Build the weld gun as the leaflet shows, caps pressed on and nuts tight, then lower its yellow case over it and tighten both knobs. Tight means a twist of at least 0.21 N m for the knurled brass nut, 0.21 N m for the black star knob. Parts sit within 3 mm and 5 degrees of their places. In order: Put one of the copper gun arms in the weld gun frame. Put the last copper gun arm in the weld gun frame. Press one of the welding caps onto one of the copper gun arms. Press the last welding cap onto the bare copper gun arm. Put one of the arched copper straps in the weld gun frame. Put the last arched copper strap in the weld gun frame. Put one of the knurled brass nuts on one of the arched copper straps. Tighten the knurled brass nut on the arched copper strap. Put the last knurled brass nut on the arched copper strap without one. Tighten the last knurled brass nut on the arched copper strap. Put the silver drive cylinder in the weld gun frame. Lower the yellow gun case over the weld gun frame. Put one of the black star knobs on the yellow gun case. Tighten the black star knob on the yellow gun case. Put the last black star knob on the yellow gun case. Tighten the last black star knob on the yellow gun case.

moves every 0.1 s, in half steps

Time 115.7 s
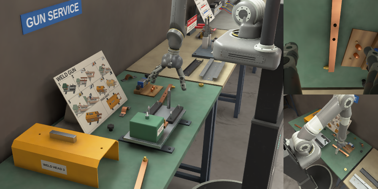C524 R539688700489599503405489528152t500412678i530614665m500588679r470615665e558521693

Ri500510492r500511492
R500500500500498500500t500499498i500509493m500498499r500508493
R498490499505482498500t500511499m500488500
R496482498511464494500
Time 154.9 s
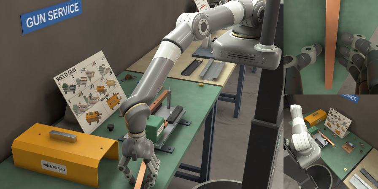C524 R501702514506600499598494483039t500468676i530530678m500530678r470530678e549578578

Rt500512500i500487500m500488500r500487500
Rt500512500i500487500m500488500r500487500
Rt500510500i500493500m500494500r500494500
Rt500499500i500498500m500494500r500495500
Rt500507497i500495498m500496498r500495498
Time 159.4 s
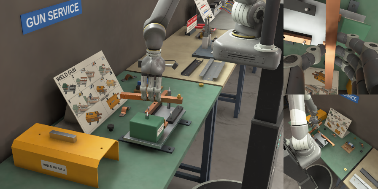C524 R514657597499600494480494402016t500478675i530518678m500518678r470518678e565503616

R495494561500554500500
R487494560502554501500
R484494556502554501500
R482494555500556500500
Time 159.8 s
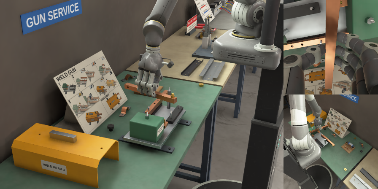C524 R512658611496600496441494420016t500478675i530518678m500518678r470518678e564503618

R483494558500556500500
R487494560502554501500
R491494560502554501500e496506498
R493494560500554500500e494506499
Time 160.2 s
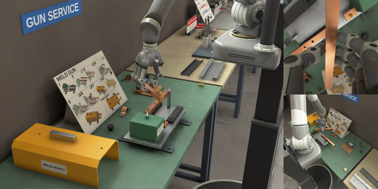C524 R508658624495600498413494452016t500478675i530518678m500518678r470518678e562504619

R495494561499556502500e495506502
R498494565501556503500e495508502
R502494564502554501500e493510501
R506494562502554501500e492510503
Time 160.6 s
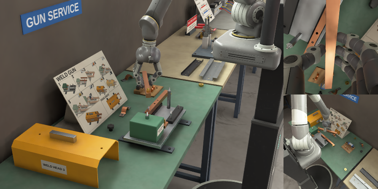C524 R507658639494600500400494498016t500478675i530518678m500518678r470518678e560505620

R507496562502554501500e492508503
R509496563502554501500e490510502
R512496562500556500500e488512501
R515494561500556500500e490510502
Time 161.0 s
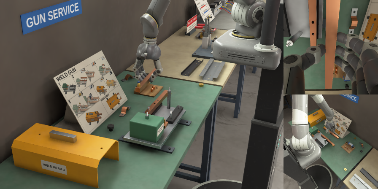C524 R509659653495600503409494540016t500478675i530518678m500518678r470518678e558507621

R518494563502554501500e490512502
R521496562502554501500e489512500
R522496558502554501500e487516501
R522494558502556501500e486516502
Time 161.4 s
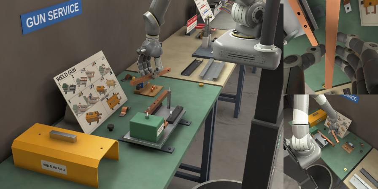C524 R513660665496600505430494571016t500478675i530518678m500518678r470518678e555510621

R528496556502556501500e485516504
R530496555502554501500e485518504
R528496550500550500500e487516505
R518494530500530500500e492512503
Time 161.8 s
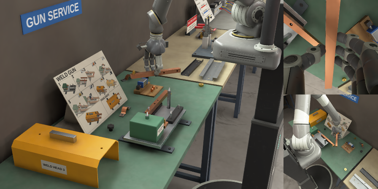C524 R519660679499600506470493595016t500478675i530518678m500518678r470518678e551513623

R507492510502510501500e498506499
Rt500519492i500488495m500491497r500488495e504500495
hold
R504494502500502500500
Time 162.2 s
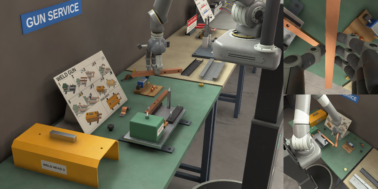C524 R520660680499600507475493596016t500478675i530518678m500518678r470518678e551513622

R515494520500524500500
R529496539500546500500
R537496549500554500500
R538496547500556500500
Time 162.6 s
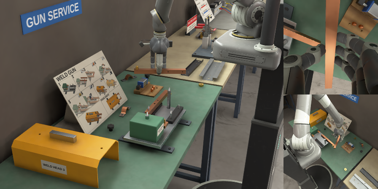C524 R525661687500600507503493600016t500478675i530518678m500518678r470518678e548516624

R540496544500556500500
R543496536500554500500
R549496533501554498500
R555496529501556498500e486520502
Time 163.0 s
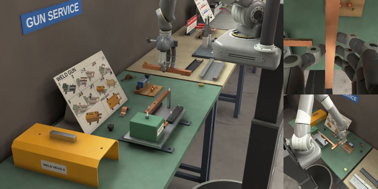C524 R534661696504600506545493589016t500478675i530518678m500518678r470518678e545520626

R560498522500556500500e487518505
R563498517502554501500
R562496514503554499500
R556496512501554498500
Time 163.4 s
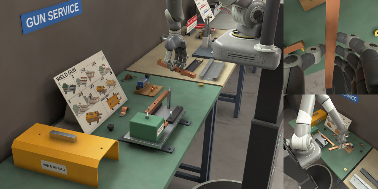C524 R546662700505600505575493566016t500478675i530518678m500518678r470518678e542523628

R549498513500554500500
R546500514500556500500
R542502514500556500500
R540506513500554500500
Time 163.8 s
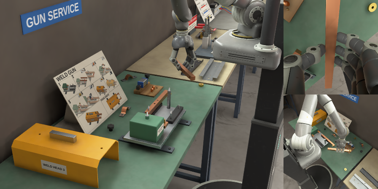C524 R557663703507600502596493529016t500478675i530518678m500518678r470518678e538527631

R536514514500552500500
R528520515498550499500
R522522514498544499500
R518524514501540498500
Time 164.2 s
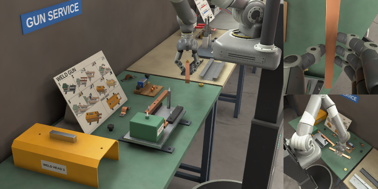C524 R565669706507600498599493485016t500478675i530518678m500518678r470518678e533535638

R514526513503534499500
R510528511502526501500
R507534510500520500500
R506546507500516500500e483554523
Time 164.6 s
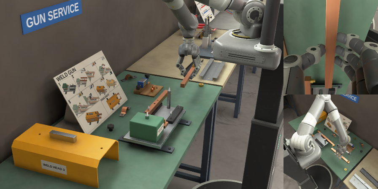C524 R567678709507600497593492464016t500478675i530518678m500518678r470518678e529544644

R503564503
R500578500
R501570498
R501554498
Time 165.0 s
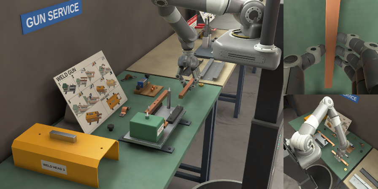C524 R567695709507600497592492461016t500478675i530518678m500518678r470518678e524560648

R501534498
R503518499
R499508502
R500504500
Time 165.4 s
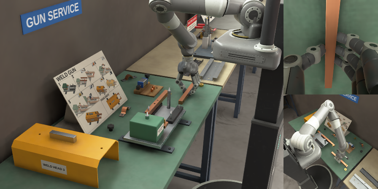C524 R567702709507600497592492461016t500478675i530518678m500518678r470518678e523566650

hold
Rt500520492i500489496m500490496r500489496
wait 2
R501502498t500510496i500494498m500495498r500495498
Rt500500499i500499500m500500501r500499500
Rt500498500i500502500m500502500r500501500
Rt500498500i500503500m500503500r500503500
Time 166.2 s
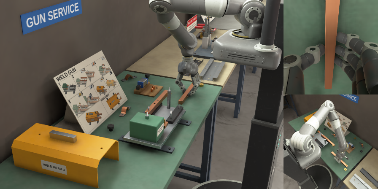C524 R567702709507600497592493461019t500476675i530519678m500519678r470519678e523566650

R500502500t500497500i500504500m500504500r500504500
Rt500492500i500509500m500509500r500510500
Rt500489500i500510500m500510500r500510500
Rt500488501
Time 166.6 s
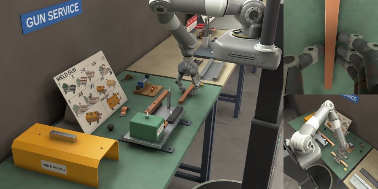C524 R567702709507600497592493461032t500471675i530526678m500526678r470527678e523566650

Rt500489501m500504500
hold
Rt500493501
hold
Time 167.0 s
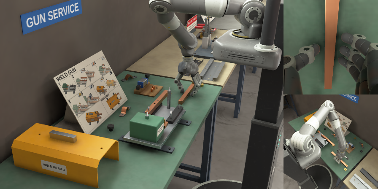C524 R567702709507600497592493461044t500463676i530530678m500530678r470530678e523566650

Rt500496501
Rt500497501
Rt500498501
R500502500500500504500t500499501
R500498500505500513500
R502496501509500519500t500501501
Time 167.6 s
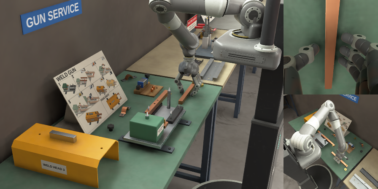C524 R567702709502600499592498461045t500462676i530530678m500530678r470530678e523566651

R504494502509500519500t500504500
R504494502506500516500t500505499
R501496503503500508500
hold
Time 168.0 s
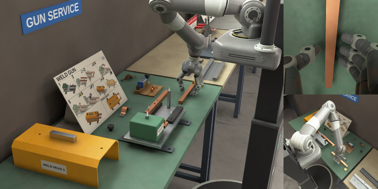C524 R568701710491600504592510461041t500466676i530530678m500530678r470530678e524566653

R500500500
Rt500501500
Rt500508500i500491500m500492500r500491500
Rt500512500i500487500m500488500r500488500
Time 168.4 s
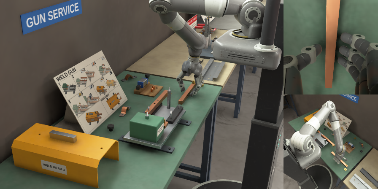C524 R568701710491600504592510461034t500470676i530527678m500527678r470527678e524567653

Rt500512500i500487500m500488500r500488500
Rt500511500i500494500m500495500r500494500
Rt500505500i500499500m500495500r500498500
Rt500503499i500496499m500497499r500497499
Rt500510495i500491497m500493497r500492497
Rt500518492i500487495m500489496r500489496
Rt500519491r500489496
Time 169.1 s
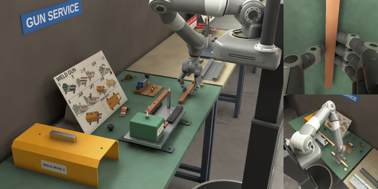C524 R568701710491600504592510461017t500479675i530518678m500519678r470519678e524567653

Rt500520491i500487495m500489496r500488496
hold
hold
Rm500489496
hold
R497498501
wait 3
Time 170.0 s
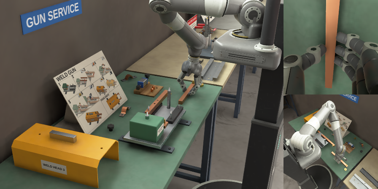C524 R568701710491600504592509461017t500479675i530518678m500519678r470519678e524567653

R493498501494500484500e501490487
R486496502486500468500
R482496505484500462500e499494482
R485496509485500460500e495528472
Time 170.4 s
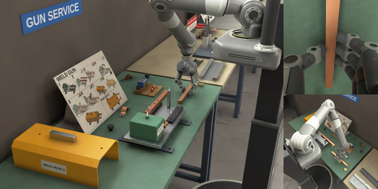C524 R566701710510599495591489461016t500479675i530519678m500519678r470519678e524565650

R485498509483498460500e493544475
R486498507483500460500
R486500507484500458500
R488502508484498458500
